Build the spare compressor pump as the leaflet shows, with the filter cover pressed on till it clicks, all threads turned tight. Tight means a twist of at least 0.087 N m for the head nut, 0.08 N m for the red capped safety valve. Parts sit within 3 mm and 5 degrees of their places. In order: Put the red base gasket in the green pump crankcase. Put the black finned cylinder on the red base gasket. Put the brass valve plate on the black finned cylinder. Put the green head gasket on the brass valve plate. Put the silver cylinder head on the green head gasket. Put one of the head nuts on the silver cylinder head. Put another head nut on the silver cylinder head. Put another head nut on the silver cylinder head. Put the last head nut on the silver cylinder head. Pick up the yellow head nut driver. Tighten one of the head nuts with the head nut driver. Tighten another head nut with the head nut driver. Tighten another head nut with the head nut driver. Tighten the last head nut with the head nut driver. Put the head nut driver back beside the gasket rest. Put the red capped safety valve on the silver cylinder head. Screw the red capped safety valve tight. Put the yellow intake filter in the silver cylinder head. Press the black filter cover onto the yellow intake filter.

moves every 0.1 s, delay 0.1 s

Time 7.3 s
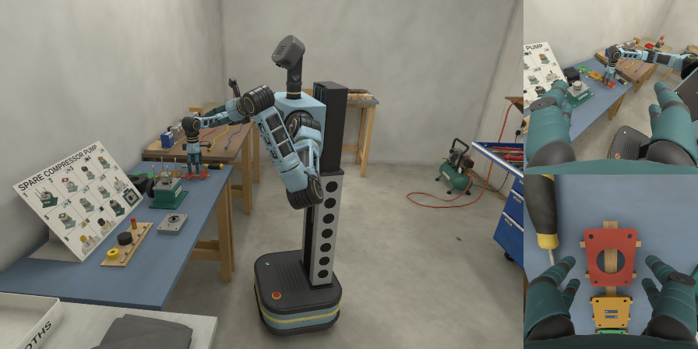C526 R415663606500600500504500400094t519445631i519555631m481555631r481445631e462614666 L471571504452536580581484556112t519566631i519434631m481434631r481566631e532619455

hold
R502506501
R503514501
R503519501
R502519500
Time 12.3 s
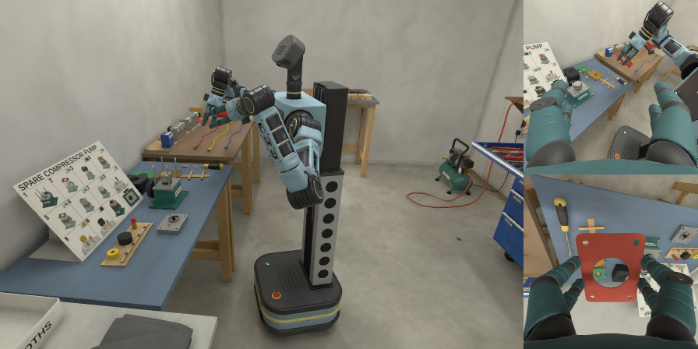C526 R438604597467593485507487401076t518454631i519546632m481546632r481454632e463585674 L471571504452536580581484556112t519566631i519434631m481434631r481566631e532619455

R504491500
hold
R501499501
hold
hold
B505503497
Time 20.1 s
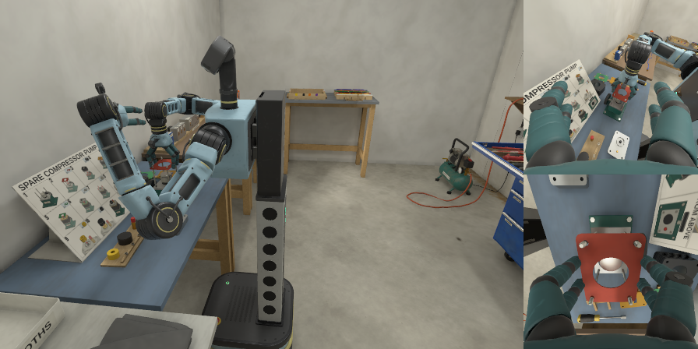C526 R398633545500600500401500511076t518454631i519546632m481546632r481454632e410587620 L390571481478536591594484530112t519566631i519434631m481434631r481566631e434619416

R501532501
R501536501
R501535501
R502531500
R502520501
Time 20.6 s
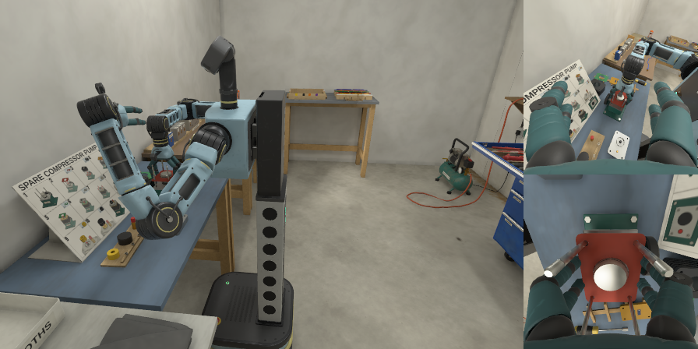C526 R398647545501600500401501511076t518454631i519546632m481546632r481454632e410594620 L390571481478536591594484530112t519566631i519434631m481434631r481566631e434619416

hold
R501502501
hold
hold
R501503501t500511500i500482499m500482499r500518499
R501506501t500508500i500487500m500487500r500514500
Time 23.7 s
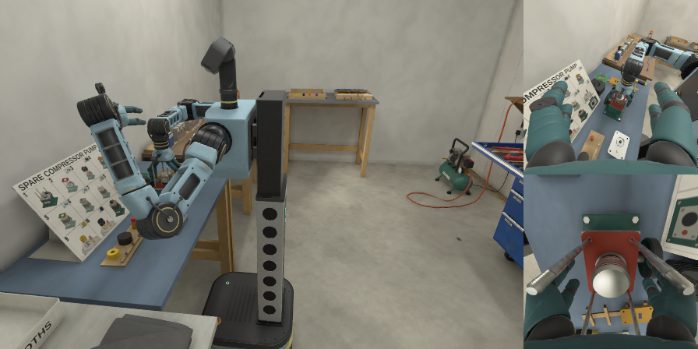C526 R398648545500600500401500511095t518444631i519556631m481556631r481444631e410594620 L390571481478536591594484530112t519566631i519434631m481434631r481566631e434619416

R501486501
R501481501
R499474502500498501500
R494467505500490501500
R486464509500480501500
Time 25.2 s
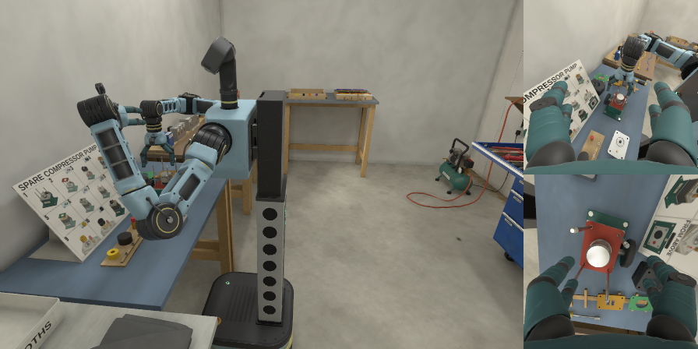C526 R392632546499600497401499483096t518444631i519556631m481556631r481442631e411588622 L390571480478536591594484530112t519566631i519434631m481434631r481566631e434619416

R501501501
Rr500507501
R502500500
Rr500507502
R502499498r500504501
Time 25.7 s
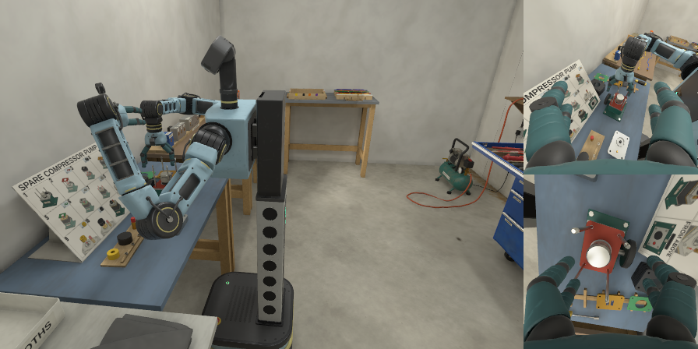C526 R392632546499600497402498482096t518444631i519556631m481556631r481447631e411588621 L390571481478536591594484530112t519566631i519434631m481434631r481566631e434619416

R502497497r500497500
R502494497r500495499
R502491498
R502488500
R501486501500499500500
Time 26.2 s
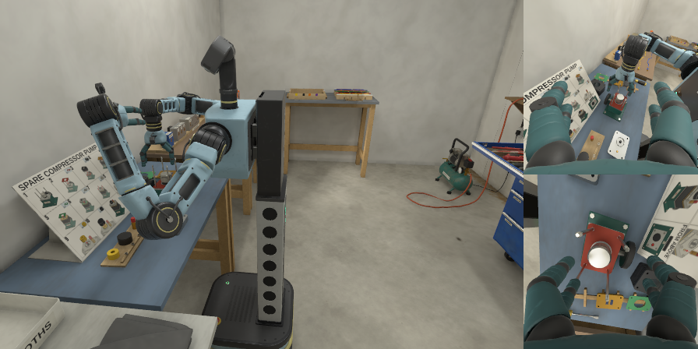C526 R392630545499600497402498481096t518444631i519556631m481556631r481445631e410587620 L390571481478536591594484530112t519566631i519434631m481434631r481566631e434619416

R500484502500496501500
R497485504499489501500
R493489508499479502500
R488495513499468503500
R483500518499460504500
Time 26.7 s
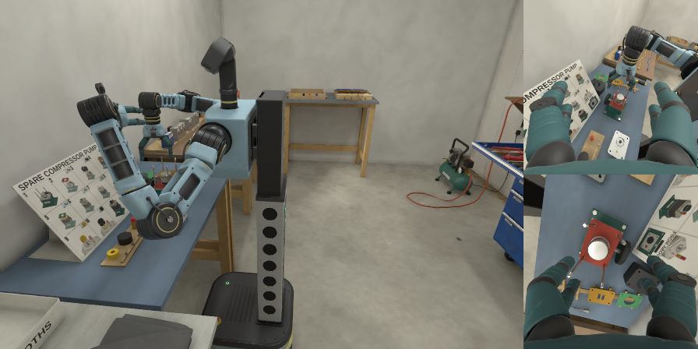C526 R390624546498600496407496464096t518444631i519556631m481556631r481445631e410585620 L390571481478536591594484530112t519566631i519434631m481434631r481566631e434619416

R478505523499456505500e509505517
R470515531499458506500
R463526538500464506500
R458536541500475504500
R456542538501482503500
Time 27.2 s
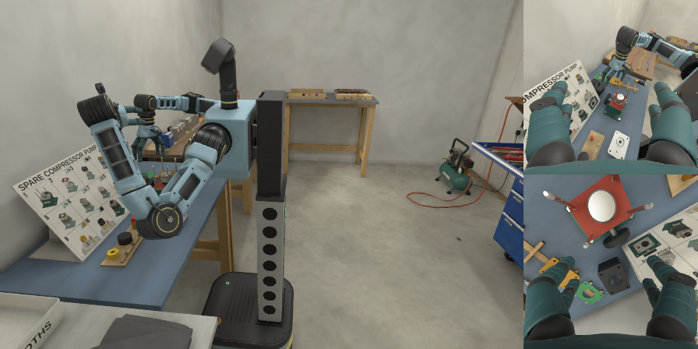C526 R377630558494599492445490417096t518444631i519556631m481556631r481445631e415589628 L390571481478536591594484530112t519566631i519434631m481434631r481566631e434619416

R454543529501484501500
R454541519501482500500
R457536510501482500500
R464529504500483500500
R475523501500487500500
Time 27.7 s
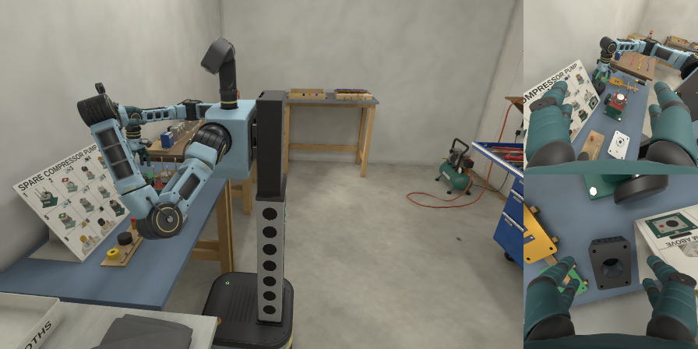C526 R357648568497600491469491405096t518444631i519556631m481556631r481445631e414597627 L390571481478536591594484530112t519566631i519434631m481434631r481566631e434619416

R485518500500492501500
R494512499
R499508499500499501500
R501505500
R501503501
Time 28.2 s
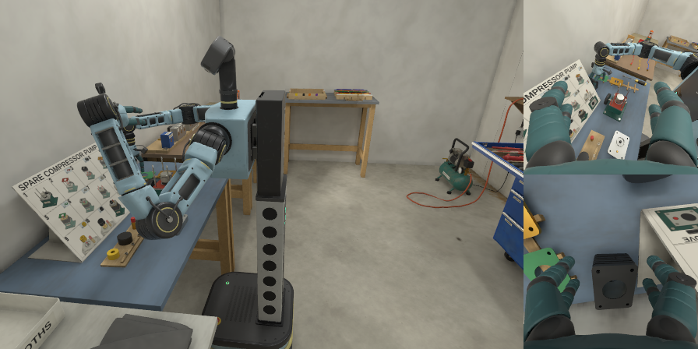C526 R351655568498600491479490403096t518444631i519556631m481556631r481445631e412600622 L390571481478536591594484530112t519566631i519434631m481434631r481566631e434619416

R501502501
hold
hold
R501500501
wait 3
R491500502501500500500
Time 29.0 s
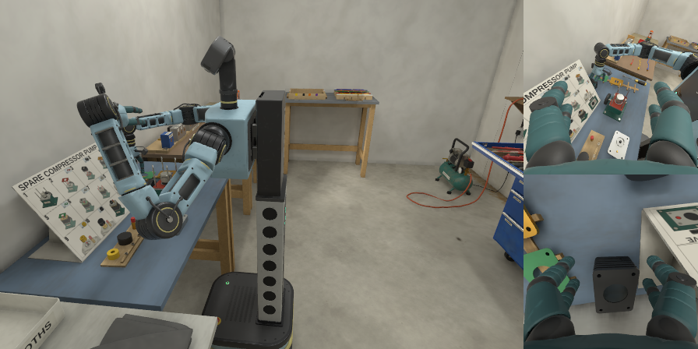C526 R351656568497600491479490403096t518444631i519556631m481556631r481445631e412601622 L390571481478536591594484530112t519566631i519434631m481434631r481566631e434619416

R481500503502500500500e490495481
R470498502504500499500e485492467
R465495500506500499500e483489456
R469493497506500499500
R476492496506501500500
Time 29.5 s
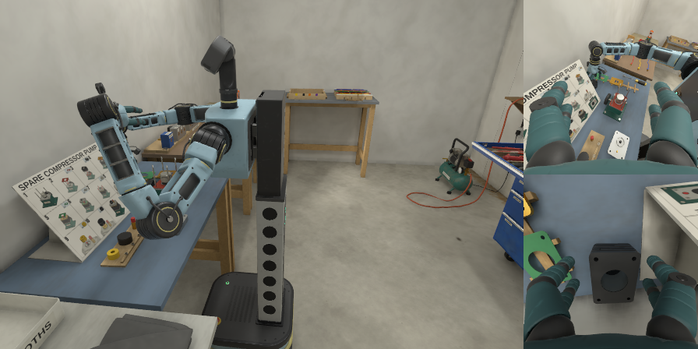C526 R342655569499600495479495402096t518444631i519556631m481556631r481445631e407598612 L390571481478536591594484530112t519566631i519434631m481434631r481566631e434619416

R488496497
R495500499
R500503500
R501504501
hold
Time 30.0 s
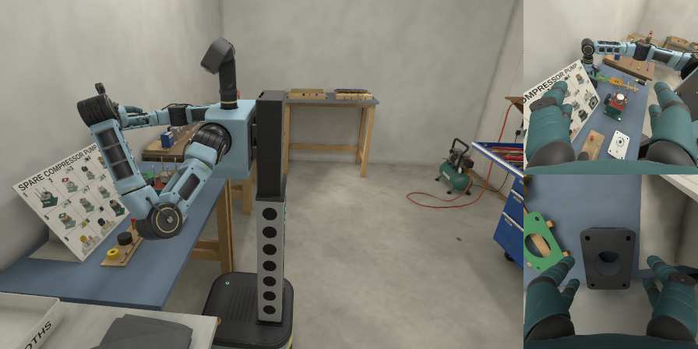C526 R335654568500600500478500403096t518444631i519556631m481556631r481445631e405596601 L390571481478536591594484530112t519566631i519434631m481434631r481566631e434619416

hold
R501500501
hold
R502500501
hold
hold
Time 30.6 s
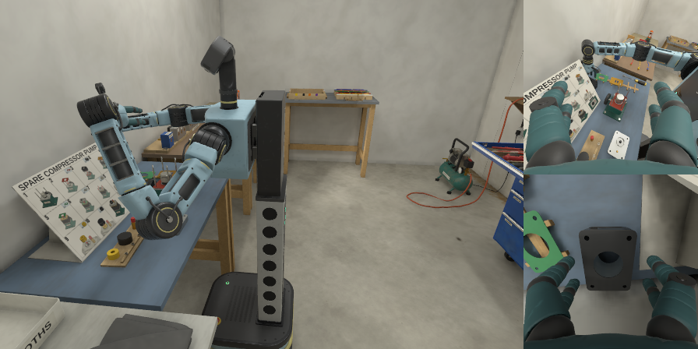C526 R335655568499600500478500403096t518444631i519556631m481556631r481445631e405597601 L390571481478536591594484530112t519566631i519434631m481434631r481566631e434619416

hold
R502506503497500500500
R503514505494500501500
R503520507492501501500
R503522506493501501500
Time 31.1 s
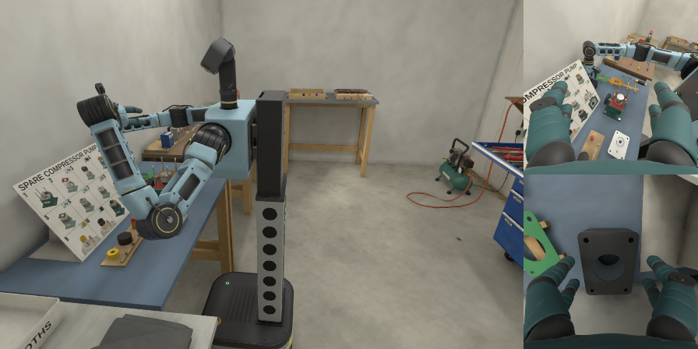C526 R335658568499600496478496403096t518444631i519556631m481556631r481445631e405598603 L390571481478536591594484530112t519566631i519434631m481434631r481566631e434619416

R502518505
R502513502498500501500
R502507501
hold
hold
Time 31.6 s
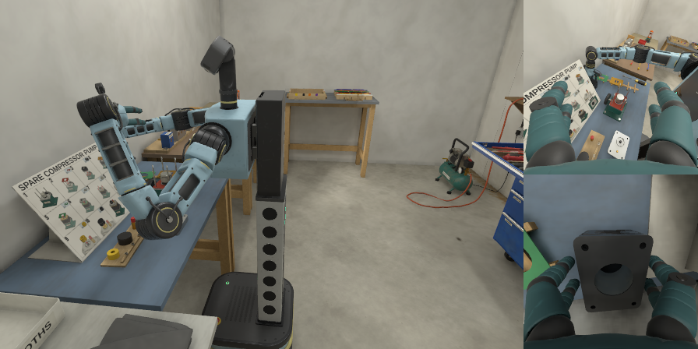C526 R336665569498600491477491403096t518444631i519556631m481556631r481445631e406603606 L390571481478536591594484530112t519566631i519434631m481434631r481566631e434619416

hold
hold
Rt500506500i500494500m500494500r500506500
Rt500512500i500488500m500488500r500512500
Rt500512500i500488500m500488500r500512500
Rt500502501i500497501m500496501r500503501
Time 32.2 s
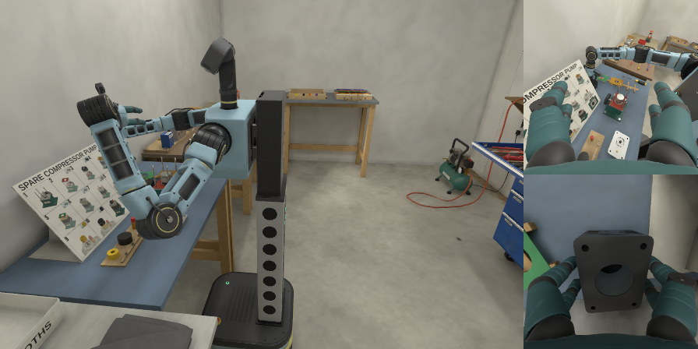C526 R336665569498600491477490403081t518452631i519550631m481550631r481452631e407603607 L390571481478536591594484530112t519566631i519434631m481434631r481566631e434619416

Rt500510501i500481501m500481501r500518501
Rt500524498i500461495m500461495r500538494
R501500501t500533495i500449488m500449488r500550487
Rr500550487
R501499501
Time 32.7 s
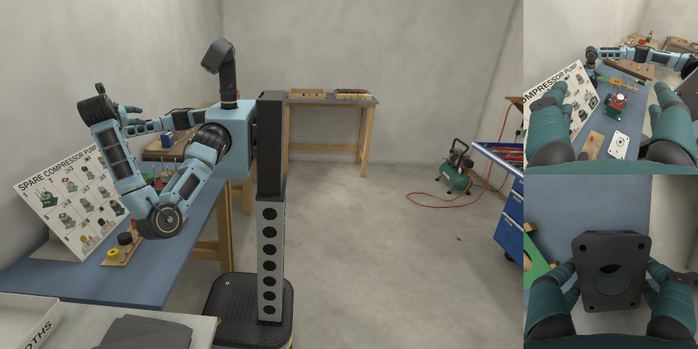C526 R336665569498600491477491403075t518455632i519547632m481547632r481455632e407603606 L390571481478536591594484530112t519566631i519434631m481434631r481566631e434619416

R501498501
R501497501
R501495501
R502492501
R502486501
R502482501
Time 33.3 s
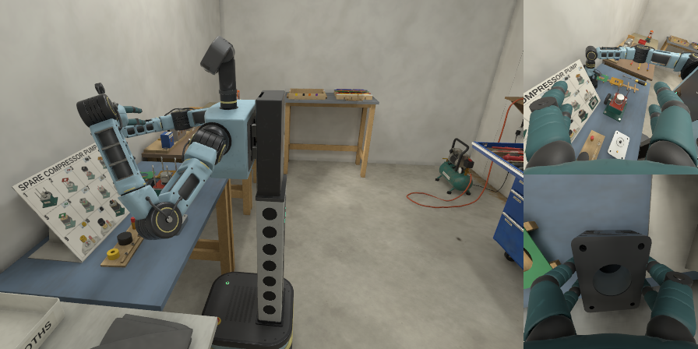C526 R335664570498600491477491403075t518455632i519547632m481547632r481455632e407602607 L390571481478536591594484530112t519566631i519434631m481434631r481566631e434619416

R502485500
R502489500
hold
hold
hold
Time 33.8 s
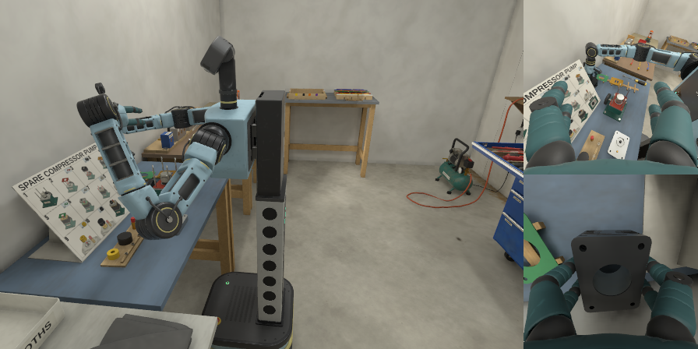C526 R336660569498600491477491403075t518455632i519547632m481547632r481455632e406601607 L390571481478536591594484530112t519566631i519434631m481434631r481566631e434619416

R508490503500492500500
R516481505501483501500
R524470506501474501500e506486525
R531463506502467501500
R537456502502460500500
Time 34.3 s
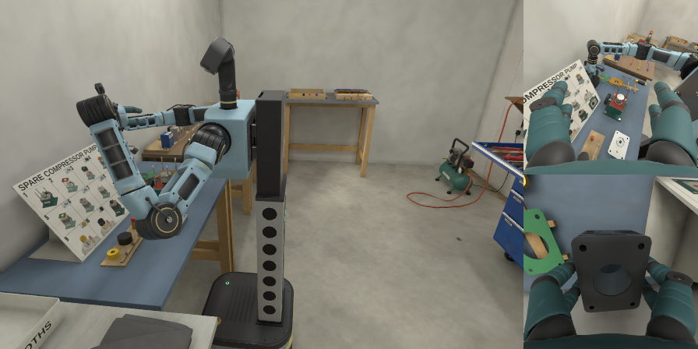C526 R340655571499600491494491401075t518455632i519547632m481547632r481455632e408599613 L390571481478536591594484530112t519566631i519434631m481434631r481566631e434619416

R543451497502455500500
R545447489501454500500
R546445483501455500500
R545447475501458499500e501478501
R545449469501461498500e497475492
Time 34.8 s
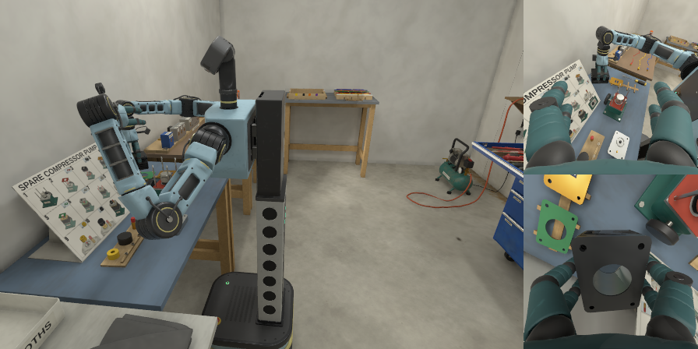C526 R358634568502600495556495418075t518455632i519547632m481546632r481455632e412591623 L390571481478536591594484530112t519566631i519434631m481434631r481566631e434619416

R546454464501463498500e496470487
R548459462500465498500e497467485
R551467462500468499500e499469487
R552476465499471498500e498478486
R549487470499476498500e497488487
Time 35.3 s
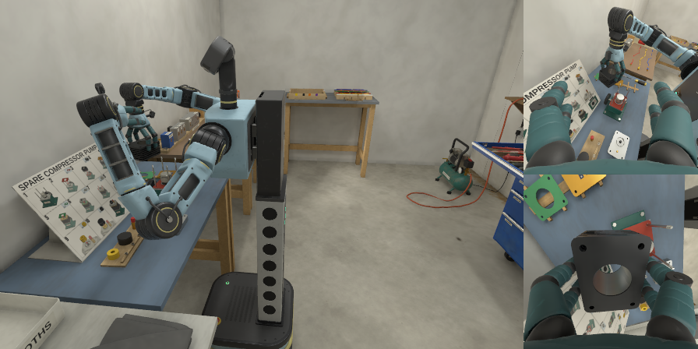C526 R378615553505600498592495461075t518455632i519547632m481546632r481455632e411578619 L390571481478536591594484530112t519566631i519434631m481434631r481566631e434619416

R543494476499482498500e496495488
R534499481499487499500e496499490
R526500487500491499500e497500492
R516502492e498501495
R508502497e499502498
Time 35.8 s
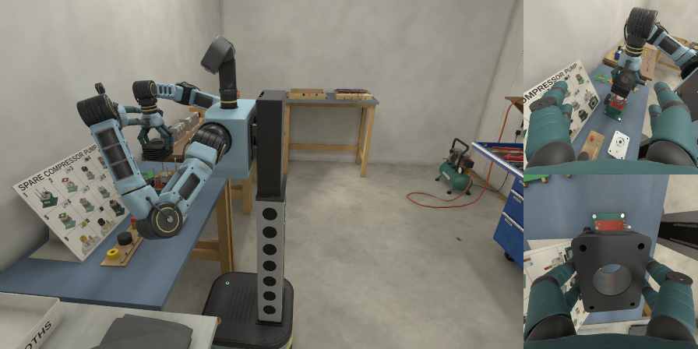C526 R395613542507600499599493488075t518455632i519547632m481546632r481455632e410575615 L390571481478536591594484530112t519566631i519434631m481434631r481566631e434619416

R503502500e499502499
R501502501e500502502
R501501501e500501501
Re500501501
R502499501
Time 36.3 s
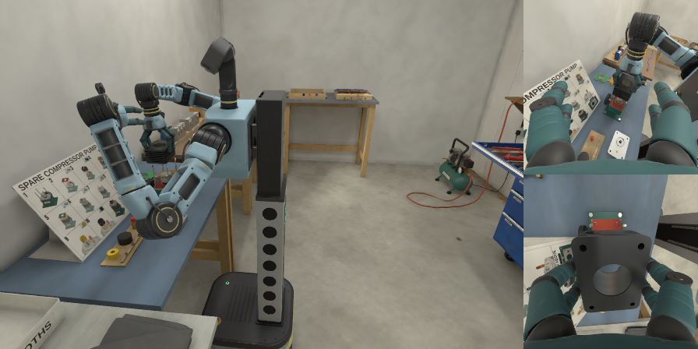C526 R397615541508600500599492489075t518455632i519547632m481546632r481455632e409575614 L390571481478536591594484530112t519566631i519434631m481434631r481566631e434619416

hold
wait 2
R502499505499500500500
R502500509
R502501512
R502501512499500499500
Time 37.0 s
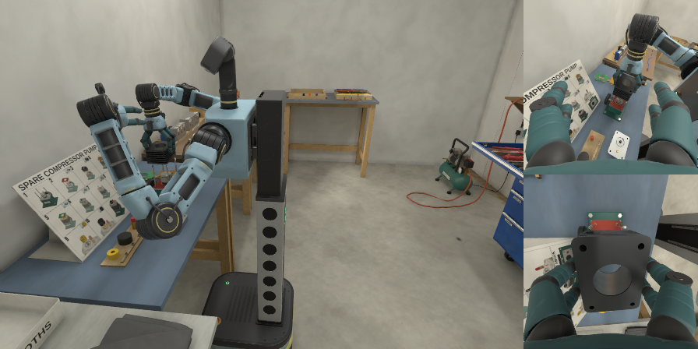C526 R397615542508600499599492489075t518455632i519547632m481546632r481455632e410576616 L390571481478536591594484530112t519566631i519434631m481434631r481566631e434619416

R502502508
R501503504
R501504501
R501504501
R502504501
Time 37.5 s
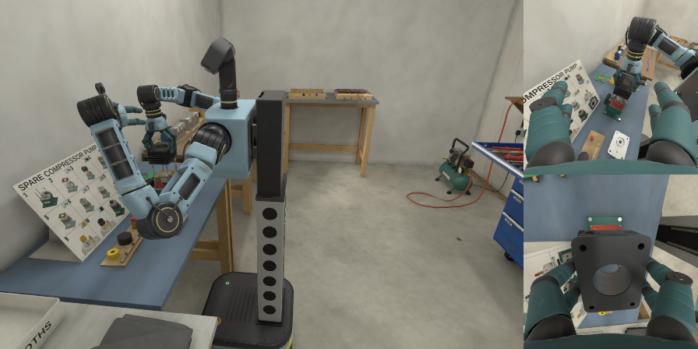C526 R397617545509600498599491489075t518455632i519547632m481546632r481455632e411578619 L390571481478536591594484530112t519566631i519434631m481434631r481566631e434619416

R502504501
R502504501
R501504501
R501504501
R501504501
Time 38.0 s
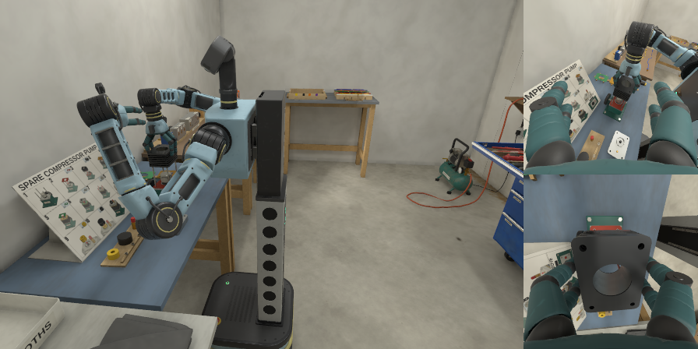C526 R397620545509600498599491489075t518455632i519547632m481546632r481455632e411580619 L390571481478536591594484530112t519566631i519434631m481434631r481566631e434619416

R502503501
R502503501
hold
hold
hold
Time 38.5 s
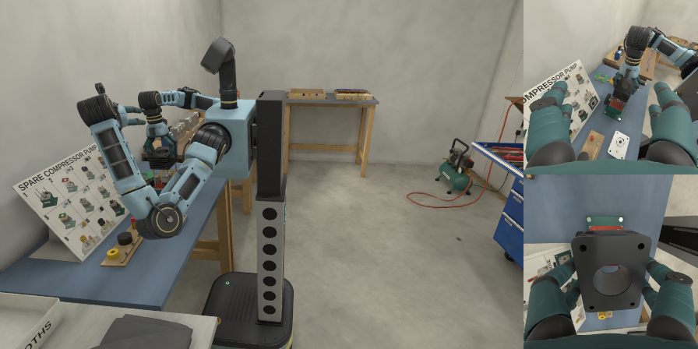C526 R397623545509600498599491489075t518455632i519547632m481546632r481455632e410581619 L390571481478536591594484530112t519566631i519434631m481434631r481566631e434619416

R501506501
R501515501e500504501
R501524501
R501528501
R501530501
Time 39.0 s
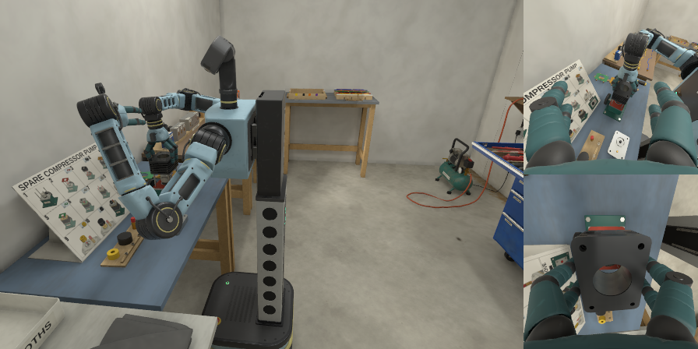C526 R397629545509600498599491489075t518455632i519547632m481546632r481455632e410583620 L390571481478536591594484530112t519566631i519434631m481434631r481566631e434619416

R501530501
R502525501
R501519501
R501512501
R501507501
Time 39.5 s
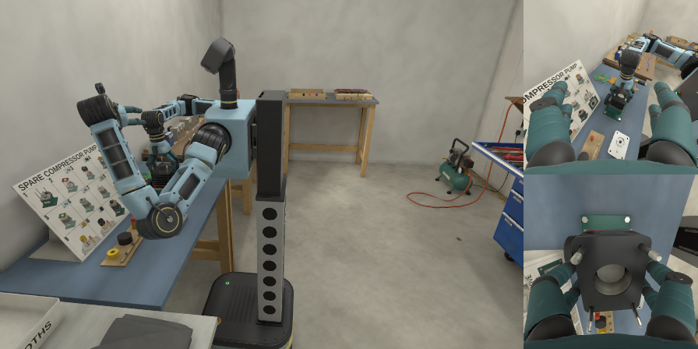C526 R397642545509600498599491489075t518455632i519547632m481546632r481455632e410589620 L390571481478536591594484530112t519566631i519434631m481434631r481566631e434619416

hold
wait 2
R501500501t500516499i500474498m500474498r500526498
Rt500499500i500499500m500500501r500500501
Rt500498500i500502500m500502500r500498500
Rt500496500i500504500m500504500r500497500
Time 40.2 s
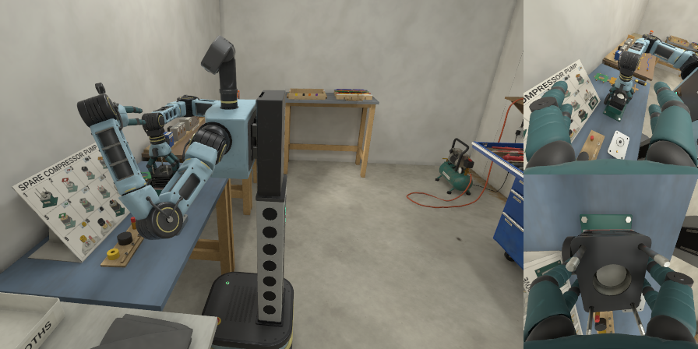C526 R397643545509600498599491489079t518453631i519548632m481548632r481453632e410590621 L390571481478536591594484530112t519566631i519434631m481434631r481566631e434619416

Rt500492500i500508500m500508500r500493500
Rt500492500i500509500m500509500r500492500
Ri500504499m500505499r500494499
Rm500501499
R502499500
hold
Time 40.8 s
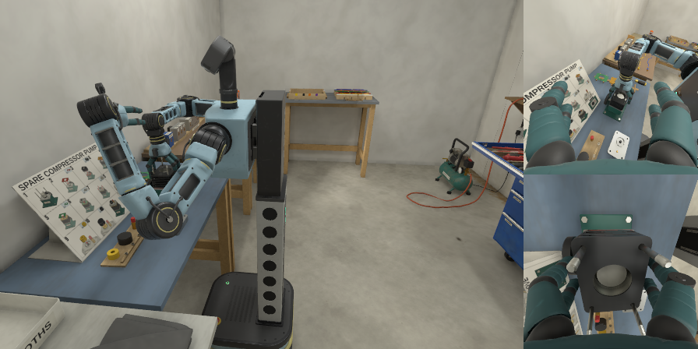C526 R397643545509600498599491489095t518444631i519556631m481556631r481444631e410590621 L390571481478536591594484530112t519566631i519434631m481434631r481566631e434619416

R501497501
R501493501
R501489501
R501488501
R501487501
R501487501
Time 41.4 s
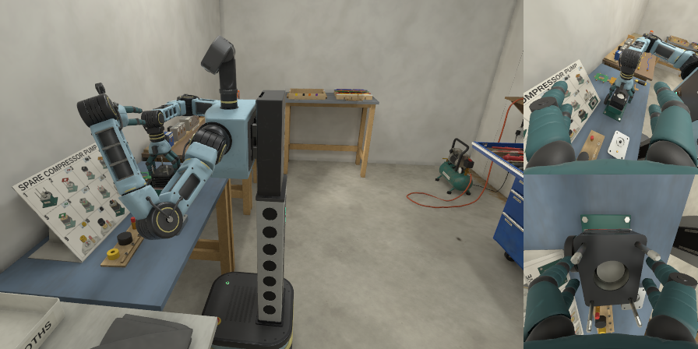C526 R397640545509600498599491489095t518444631i519555631m481556631r481444631e410589620 L390571481478536591594484530112t519566631i519434631m481434631r481566631e434619416

R501483501500501501500e500488498
R501476501500502501500
R501469504499507504500
R501464508497514508500
R500466514495523513500
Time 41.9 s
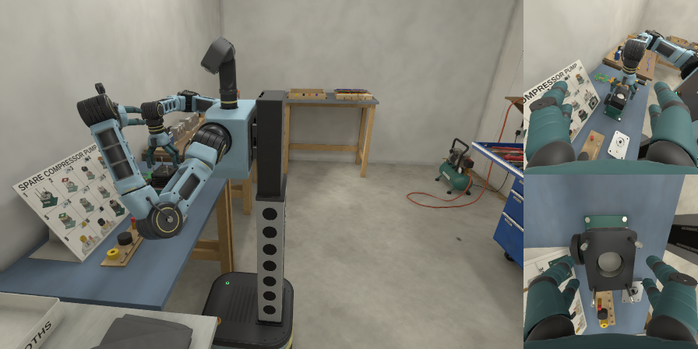C526 R397631545507600498599493486095t518444631i519555631m481556631r481444631e411584621 L390571481478536591594484530112t519566631i519434631m481434631r481566631e434619416

R498474519493529515500
R495483529492534515500
R491489542493538512500
R488494554494540508500e539499543
R485501563496538504500
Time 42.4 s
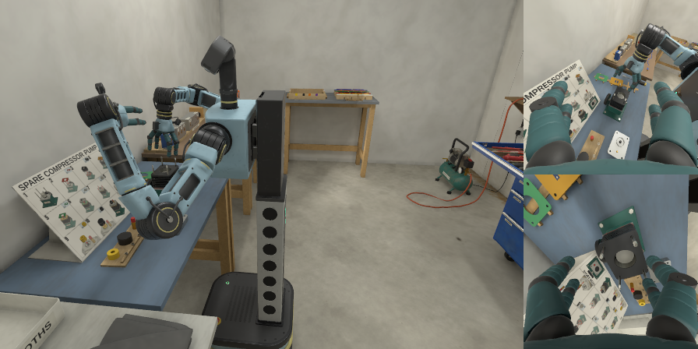C526 R395620556482598490582509444095t518444631i519555631m481556631r481444631e420579635 L390571481478536591594484530112t519566631i519434631m481434631r481566631e434619416

R484512565497535499500
R484526563498532495500
R485539557499529492500
R487550550500525490500
R489555544500522489500
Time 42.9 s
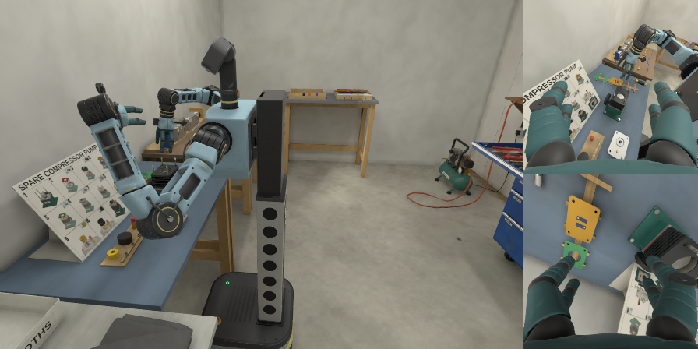C526 R387628583480598496541504409095t518444631i519555631m481556631r481444631e438584650 L390571481478536591594484530112t519566631i519434631m481434631r481566631e434619416

R490557539500519489500
R491553534501517491500
R493547529501514492500e499512499
R495538521501511494500e497508498
R497529514501507496500
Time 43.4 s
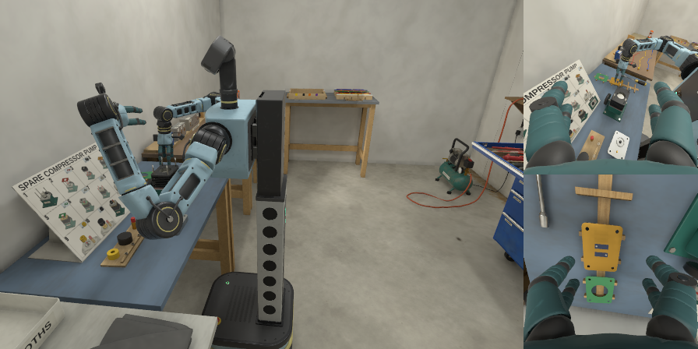C526 R382651600495600499512500401095t518444631i519555631m481556631r481444631e442592652 L390571481478536591594484530112t519566631i519434631m481434631r481566631e434619416

R499520508501504498500
R500513504
R501508501
R501504500500500500500
R501502500
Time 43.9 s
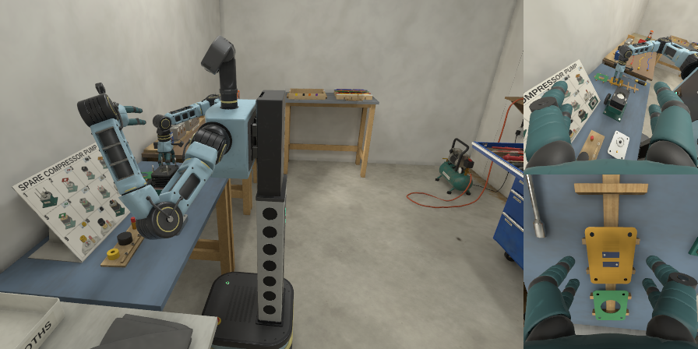C526 R381661604499600500505500400095t518444631i519555631m481556631r481444631e441595652 L390571481478536591594484530112t519566631i519434631m481434631r481566631e434619416

R501502500
hold
R501501500
hold
hold
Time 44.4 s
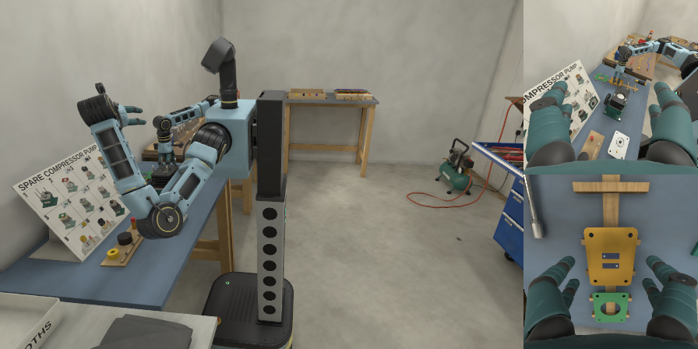C526 R381662604499600500505500400095t518444631i519555631m481556631r481444631e441595652 L390571481478536591594484530112t519566631i519434631m481434631r481566631e434619416

hold
hold
hold
R501499499
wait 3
R502507500
R503515501500501499500
R503520501
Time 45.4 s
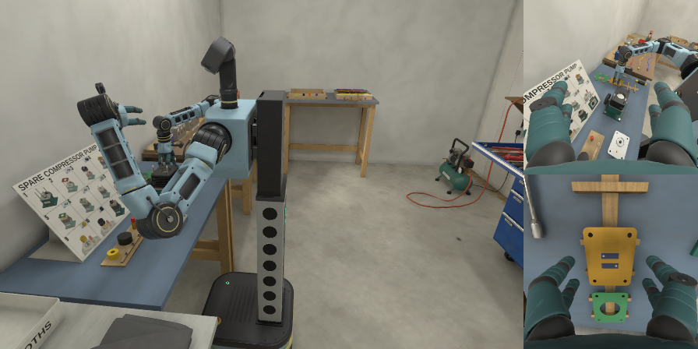C526 R381662604499600500506500400095t518444631i519555631m481556631r481444631e441595652 L390571481478536591594484530112t519566631i519434631m481434631r481566631e434619416

R502520500
R502516500
R501512500
R501506501
hold
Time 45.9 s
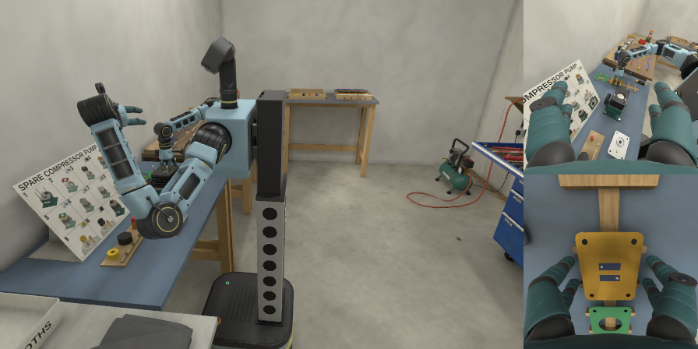C526 R382670604500600500505500400095t518444631i519555631m481556631r481444631e440598651 L390571481478536591594484530112t519566631i519434631m481434631r481566631e434619416

hold
hold
Rt500511500i500487500m500488500r500512500
hold
Rt500510500i500489500m500488500r500511500
Rt500498500i500501500m500496500r500499500
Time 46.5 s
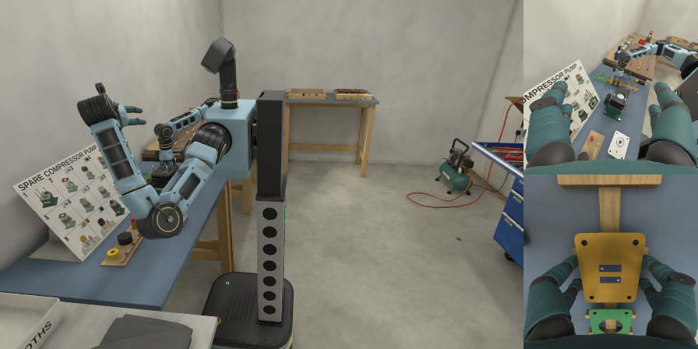C526 R382671604500600500505500400079t518452632i519547631m481548631r481451631e440598651 L390571481478536591594484530112t519566631i519434631m481434631r481566631e434619416

Rt500507500i500487500m500488500r500512500
Rt500517499i500473498m500475498r500526498
Rt500525498i500462494m500464495r500538495
hold
R501498500
R501494500
R501489500
R501483500
R501483500
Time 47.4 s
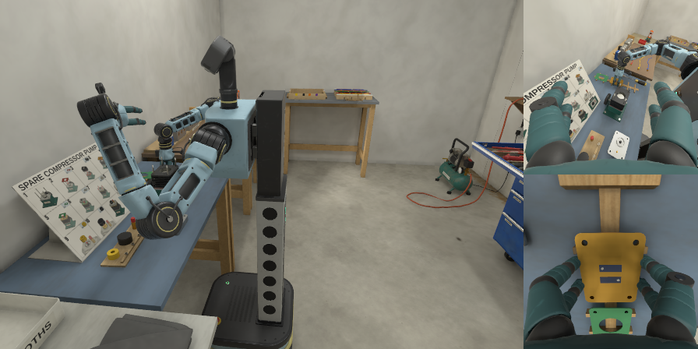C526 R382670604500600500505500400075t518454631i519546631m481546631r481454631e440598651 L390571481478536591594484530112t519566631i519434631m481434631r481566631e434619416

R501486500
hold
hold
hold
R502489494500497500500
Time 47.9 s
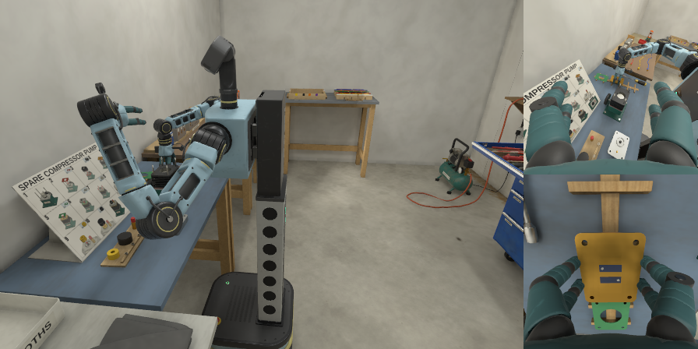C526 R382665604500600500505500400075t518454631i519546631m481546631r481454631e441597651 L390571481478536591594484530112t519566631i519434631m481434631r481566631e434619416

R504479488500494500500
R505467482500490500500
R507459477500487500500e492486497
R508450472500484500500e487482494
R509443467500482500500e484480491
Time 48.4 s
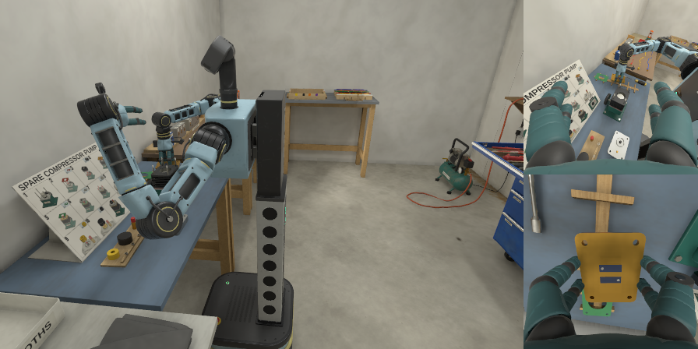C526 R384654597500600500518500402075t518454631i519546631m481546631r481454631e439594651 L390571481478536591594484530112t519566631i519434631m481434631r481566631e434619416

R510439463500480500500e480478487
R511439459500478500500
R512444453500475500500
R514451447500472500500
R516465439500469500500
